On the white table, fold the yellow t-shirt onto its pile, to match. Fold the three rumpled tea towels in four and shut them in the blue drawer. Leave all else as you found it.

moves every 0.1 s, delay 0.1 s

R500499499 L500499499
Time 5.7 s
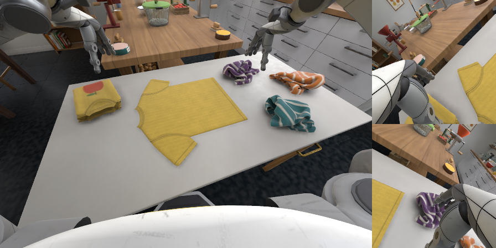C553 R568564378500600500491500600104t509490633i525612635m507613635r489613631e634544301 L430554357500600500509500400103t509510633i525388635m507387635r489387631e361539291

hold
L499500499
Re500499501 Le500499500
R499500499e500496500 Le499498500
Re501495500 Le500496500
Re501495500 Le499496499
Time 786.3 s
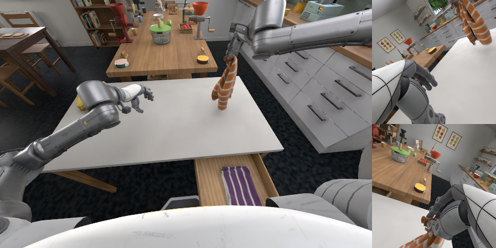C553 R549571403484597520512482598000t518546632i526561635m507563636r489557632e620514307 L449608359513596525458528414059t512487634i525411635m507411635r489411632e366600276

R486476492501494503500t501516493 L495497497504501498500
R485476492500494503500t501516493 L495497497504501498500
R485477491500495503500t501516493 L495498497503502498500
R484476491501495502500t501516494e495489498 L495497497503502498500
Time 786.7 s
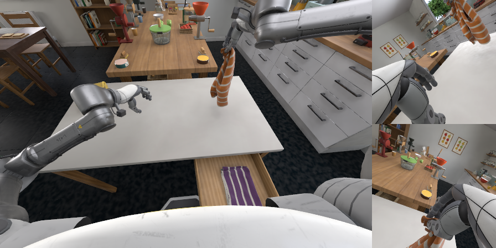C553 R543563400479596519506482598000t518546632i526561635m507563636r489557632e620511306 L447607358516595529457533416059t512487634i525411635m507411635r489411632e364600272

R483477491501495502500t501516494 L495497496504501498500
R482477491501495503500t501516493m499492496 L495497497504501498500
R482477491501494503500t501516493r500499499 L495497497504502498500
R483478491501494502500t501516493 L495497497503502498500
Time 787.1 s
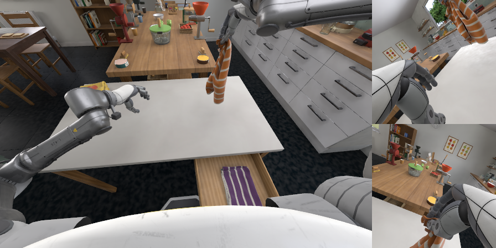C553 R535552397473595519498480598000t518546632i526561635m506563636r489557632e619506304 L445606358519592534456539419059t512487634i525411635m507411635r489411632e362601266

R482478490501495502500t501516493 L495498497503502498500
R481479490501495503500t501516493m500492497 L496498497504502498500
R481479490500495503500t501516493 L496498497504501498500
R481479490500495502500t501516493e492489501 L496497498503501498500
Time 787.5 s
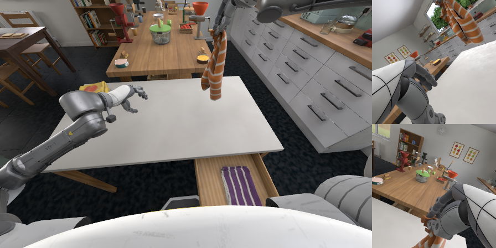C553 R527543393469593517491479597000t518546632i526561635m507563636r489556631e617503304 L443605357523590538455544422059t512487634i525411635m507411635r489411632e360601261

R480479490501495502500t501516493e491489501 L496498498503502498500
R480479489501494503500t501516493 L496498497504502498500
R479480489501494503500t501516493 L496498497504502498500
R479480489501495502500t501516493 L497498498503502498500
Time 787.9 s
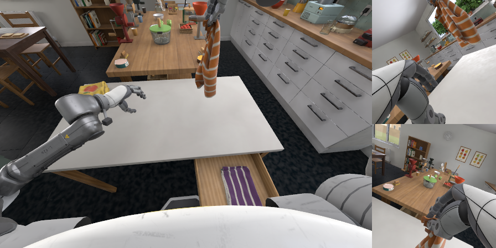C553 R517534389464592516484477596000t518546632i526561635m507563636r489556631e614499304 L442604356527587542454550426059t512487634i525411635m507411635r489411632e359601257

R479481489501495502500t501516493 L497498498503501498500
R478481489501495503500t501516493 L497498498504501498500
R478482489501495503500t501516493 L497498498504502498500
R480483489501495502500t501516493e489492503 L497498498503502499500
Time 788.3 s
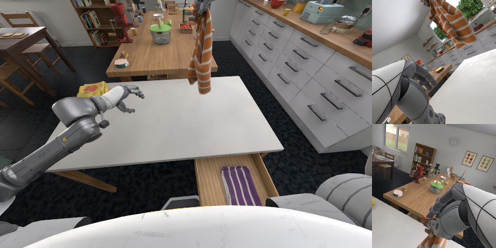C553 R509528385460591514479476595000t518546632i526561635m507563636r489556631e611497305 L441604356530584545454554429059t512487634i525411635m507411635r489411632e358602254

R483485491501496502500t501516493e490492502 L498499498503501499500
R486489492500497502500t501516493 L499499498
R491492494500497501500t501516493 L499499499501501499500
R497496497t501516493
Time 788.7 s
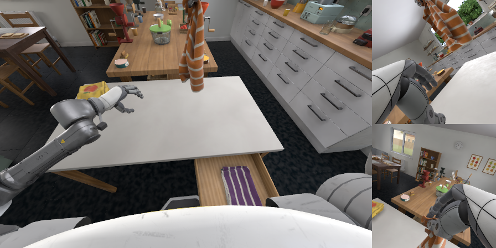C553 R501522382458590513474475593000t518546632i526561635m507563636r489556631e607493306 L440604356532582547454557432059t512487634i525411635m507411635r489411632e357602251

Rt501516493
Rt501516493
Rt501516493
Rt501516493
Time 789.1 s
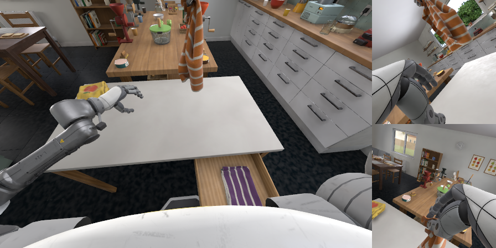C553 R501522382457590512473475593000t518546632i526561635m507563636r489556631e607493306 L440604356532582547454557432059t512487634i525411635m507411635r489411632e357602251

Rt501516493
Rt501516493 L501499499
R502499498t501516493
Rt501516493
